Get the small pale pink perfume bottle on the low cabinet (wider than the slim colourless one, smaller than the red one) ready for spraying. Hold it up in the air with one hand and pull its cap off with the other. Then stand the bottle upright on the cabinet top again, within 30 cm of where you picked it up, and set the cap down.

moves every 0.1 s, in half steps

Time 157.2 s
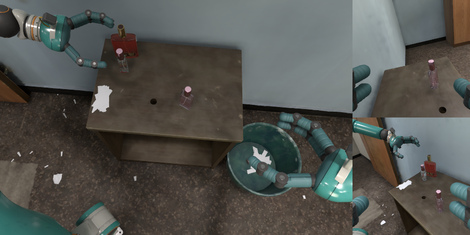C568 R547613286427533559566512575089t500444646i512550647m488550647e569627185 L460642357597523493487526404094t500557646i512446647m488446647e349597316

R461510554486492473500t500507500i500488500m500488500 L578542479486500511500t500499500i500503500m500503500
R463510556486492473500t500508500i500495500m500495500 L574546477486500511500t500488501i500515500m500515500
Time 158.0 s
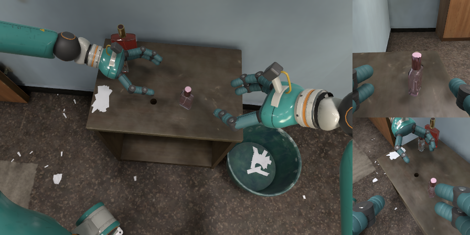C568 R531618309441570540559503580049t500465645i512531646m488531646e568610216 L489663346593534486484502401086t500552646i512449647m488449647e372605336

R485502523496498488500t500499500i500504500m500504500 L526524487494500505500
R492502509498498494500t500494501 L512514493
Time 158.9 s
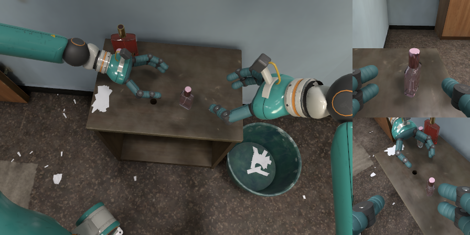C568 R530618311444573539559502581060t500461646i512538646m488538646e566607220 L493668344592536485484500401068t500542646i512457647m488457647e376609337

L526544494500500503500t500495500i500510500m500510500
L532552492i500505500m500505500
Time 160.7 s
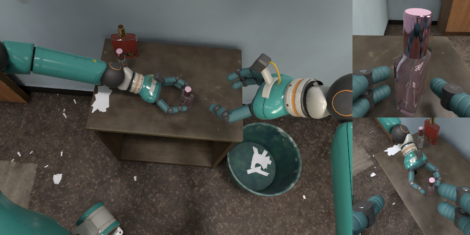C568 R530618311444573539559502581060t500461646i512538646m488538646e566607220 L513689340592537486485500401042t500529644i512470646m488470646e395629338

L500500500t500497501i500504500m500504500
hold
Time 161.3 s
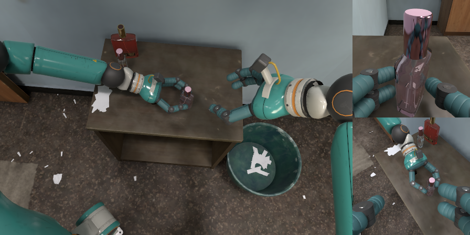C568 R530618311444573539559502581060t500461646i512538646m488538646e566607220 L513689340592537486485500401030t500523645i512476646m488476646e395629338

Lt500496500i500504500m500504500
Lt500496500i500504500m500504500
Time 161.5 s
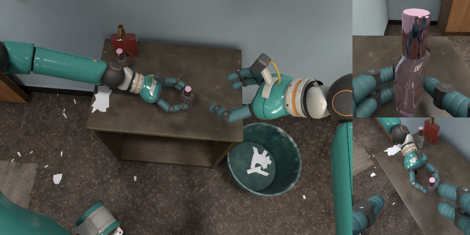C568 R530618311444573539559502581060t500461646i512538646m488538646e566607220 L513689340592537486485500401026t500521645i512478646m488478646e395629338

Lt500496500i500504500m500504500
Lt500501500i500504500m500499500
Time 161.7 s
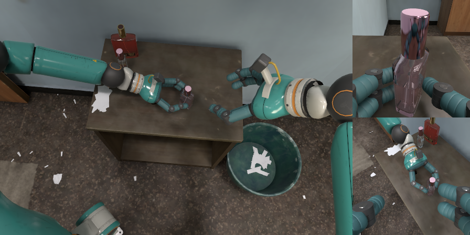C568 R530618311444573539559502581060t500461646i512538646m488538646e566607220 L513689340592537486485500401023t500520646i512481646m488479646e395629338

Li500504500
Li500504500
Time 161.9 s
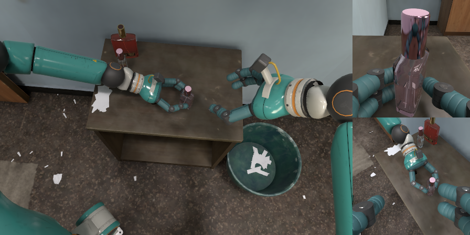C568 R530618311444573539559502581060t500461646i512538646m488538646e566607220 L513689340592537486485500401024t500521646i512482646m488479646e395629338

Lt500492498i500504499m500505499
Lt500478491i500514494m500516495
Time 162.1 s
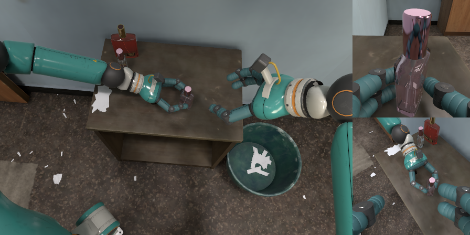C568 R530618311444573539559502581060t500461646i512538646m488538646e566607220 L513689340592537486485500401023t500521645i512483646m488479646e395629338

Lt500467482i500524488m500525489
R500500503 L500498500t500466480i500527487m500526488
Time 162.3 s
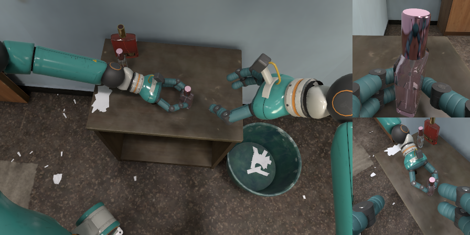C568 R530618311444573539559502581060t500461646i512538646m488538646e566607220 L513689340592537486485500401018t500518645i512484646m488482645e395629338

R490508510497500497500 L500484500i500527487m500526488
R479520522495500494500 L499464498500502500500m500526489
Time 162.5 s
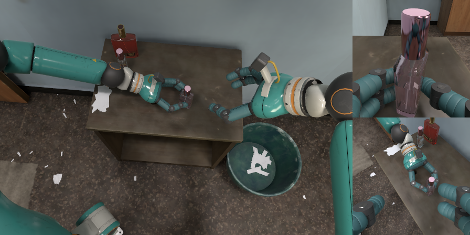C568 R529619312444574538559502581060t500461646i512538646m488538646e566607221 L513687340592537486485500401017t500517644i512484645m488482645e395628339

R463538537494500489500 L495434491500510500500
R450556550492500483500 L488412482498516501500m500525489e495408535
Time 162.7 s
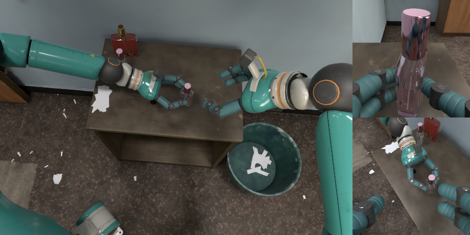C568 R526623316447577536559502581060t500461646i512538646m488538646e563607225 L512681339591537483481500402016t500517644i512484645m488483645e394622341

R451562547491498482500 L480416472500516500500e488410527
R459556535493498485500 L474438464500516500500e482434512
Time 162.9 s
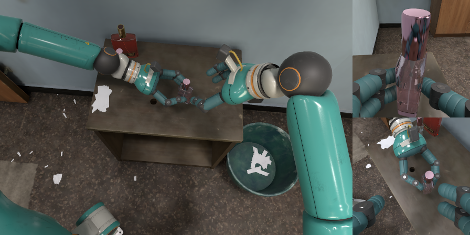C568 R520630321452582533558501581060t500461646i512538646m488538646e559607232 L510671336590537477476500403016t500517644i512484645m488483645e393612345

R472542523497500490500 L478464466500512500500e484462503
R484526513497500493500 L486484476500506500500
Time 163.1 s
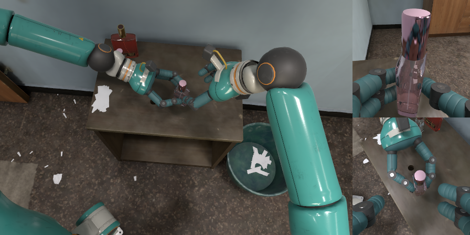C568 R517635324456584531558500581060t500461646i512538646m488538646e556607235 L508667332589538473471500404016t500517644i512484645m488483645e391607345

R494514505 L493496488500504500500
hold
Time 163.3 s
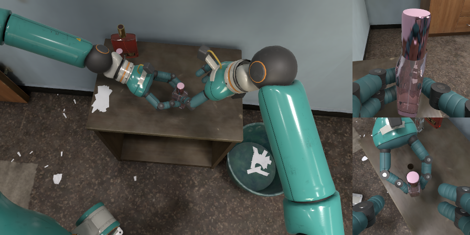C568 R516637324457585530558500582060t500461646i512538646m488538646e555607236 L507666330588538472470500405016t500517644i512484645m488483645e390606345

hold
hold
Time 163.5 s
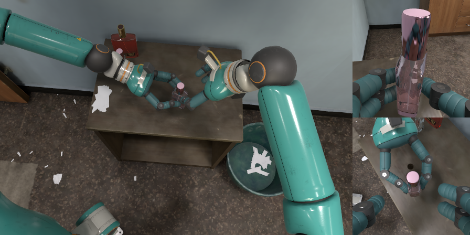C568 R516637324457585530558500582060t500461646i512538646m488538646e555607236 L507666331588538472469500405016t500517644i512484645m488483645e390606345

R495504504t500504500i500496500m500496500
R492514509t500512500i500489500m500489500
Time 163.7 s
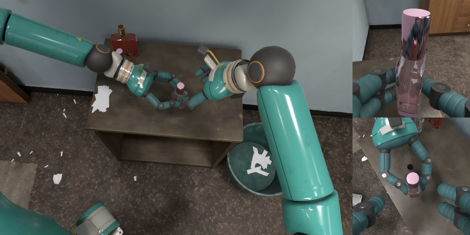C568 R515637325457585530558500582056t500463646i512536646m488536646e555607236 L507666331588538472469500405016t500517644i512484645m488483645e390606345

R485526517t500510499i500493500m500493500
R479536519t500502500i500498500m500498500
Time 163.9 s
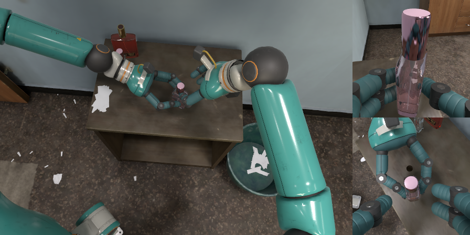C568 R514641327457585530558500581043t500470645i512531646m488531646e553608237 L507666331588538472469500405016t500517644i512484645m488483645e390606345

R478538518t500501500i500498500m500498500
R483532514t500515496i500489498m500489498
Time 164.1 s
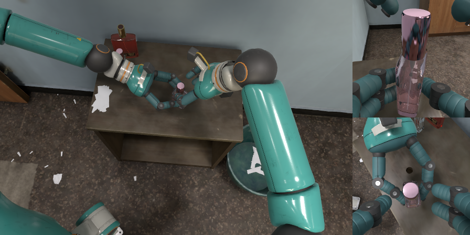C568 R511645329457585530558500582043t500470645i512530646m488530646e551610239 L507666331588538472469500405016t500517644i512484645m488483645e390606345

R489520509t500503500i500497500m500497500
R494512505t500508498i500493499m500493499
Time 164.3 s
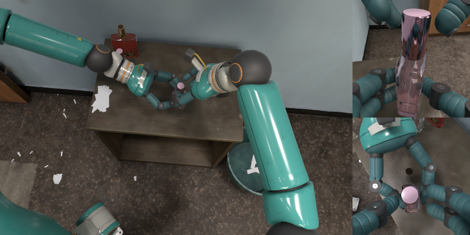C568 R510647330457585530558500582031t500477644i512525646m488525646e549611239 L507666331588538472469500405016t500517644i512484645m488483645e390606345

Rt500495502i500502501m500502501
Rt500496501
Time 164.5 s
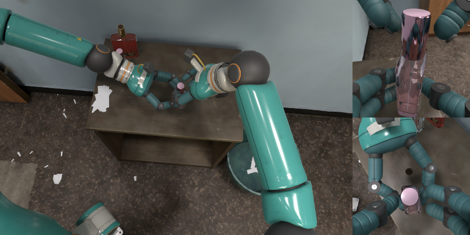C568 R510647330457585530558500582031t500476645i512525646m488525646e549612240 L507666331588538472469500405016t500517644i512484645m488483645e390606345

hold
hold
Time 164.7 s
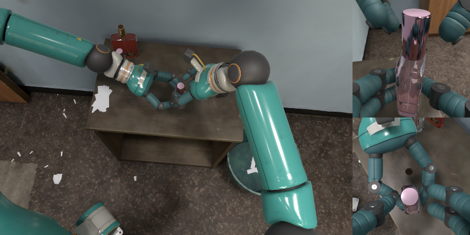C568 R510647330457585530558500582036t500473645i512526646m488526646e549612240 L507666331588538472469500405016t500517644i512484645m488483645e390606345

R497506503
R495512504t500506499i500496499m500496499e500500500
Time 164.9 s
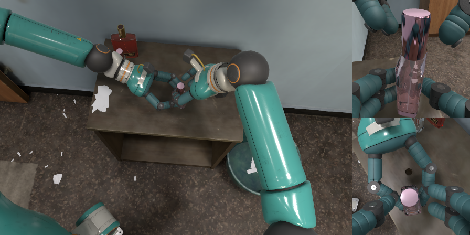C568 R510648330457585530558500582036t500473645i512526646m488526646e549612240 L507666331588538472469500405016t500517644i512484645m488483645e390606345

Rt500503500i500497500m500497500
Rt500504500i500496500m500496500
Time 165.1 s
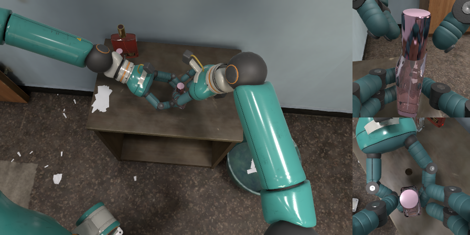C568 R510649330457585530558500581030t500477645i512524646m488524646e549612240 L507666330588538472469500405016t500517644i512484645m488483645e390606345

Rt500503501i500496501m500496501
Rt500504500i500496500m500496500
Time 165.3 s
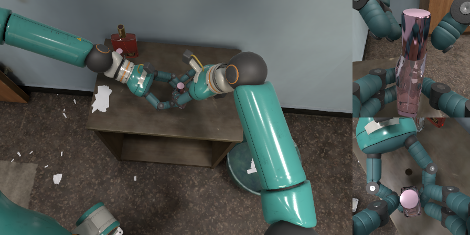C568 R510649330457585531558500581026t500478645i512522647m488522647e549612240 L507666330588538472469500405016t500517644i512484645m488483645e390606345

Rt500504500i500495500m500495500
Rt500505500i500495500m500495500
